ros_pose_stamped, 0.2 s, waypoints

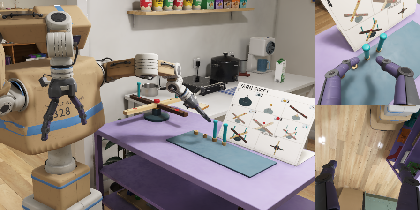R 373 -289 326, 0 0 -100, 0 100 0, 126, tips 0 -74 146, 0 74 147. L 427 536 130, 52 46 -72, 66 -75 0, 35, tips 0 26 146, 0 -26 147. Base. Camera 1128 -962 705, -52 80 -30, 83 55 1
right_pose: {position: {x: 0.3732, y: -0.2891, z: 0.3262}, orientation: {x: 0.000, y: -1.000, z: 0.000, w: 0.001}}
right_gripper: {position: 0.1261}
right_thumb: {thumb_x: 0.0000, thumb_y: -0.0744, thumb_z: 0.1461}
right_index: {index_x: 0.0000, index_y: 0.0736, index_z: 0.1467}
left_pose: {position: {x: 0.4275, y: 0.5363, z: 0.1298}, orientation: {x: -0.868, y: -0.328, z: -0.350, w: 0.131}}
left_gripper: {position: 0.0353}
left_thumb: {thumb_x: 0.0000, thumb_y: 0.0262, thumb_z: 0.1457}
left_index: {index_x: 0.0000, index_y: -0.0257, index_z: 0.1468}
base: {forward: 0.0000, left: 0.0000, turn_left: 0.000}

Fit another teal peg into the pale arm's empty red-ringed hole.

right_pose: {position: {x: 0.3732, y: -0.2887, z: 0.3262}, orientation: {x: 0.000, y: -1.000, z: 0.000, w: 0.000}}
left_pose: {position: {x: 0.4368, y: 0.5459, z: 0.1174}, orientation: {x: -0.868, y: -0.328, z: -0.350, w: 0.130}}
left_gripper: {position: 0.0365}
left_thumb: {thumb_x: 0.0000, thumb_y: 0.0268, thumb_z: 0.1456}
left_index: {index_x: 0.0000, index_y: -0.0263, index_z: 0.1466}
base: {forward: -0.0009, left: 0.0002, turn_left: 0.000}
